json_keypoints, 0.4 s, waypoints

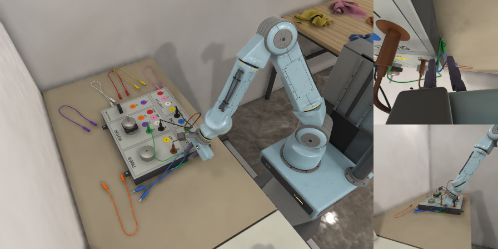R 495 -196 65, 53 -21 -82, 0 97 -25, 20. Base. Camera 795 353 918, -32 -59 -74, -87 49 -2
{"arm": {"points": [431.2, -170.9, 163.7, 494.7, -215.8, 70.2, 494.7, -176.7, 60.1]}, "base": [0.0, 0.0, 0.000]}

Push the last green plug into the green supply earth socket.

{"arm": {"points": [431.1, -170.7, 164.0, 494.6, -205.9, 67.9, 494.6, -186.1, 62.8]}, "base": [0.0, 0.1, 0.000]}
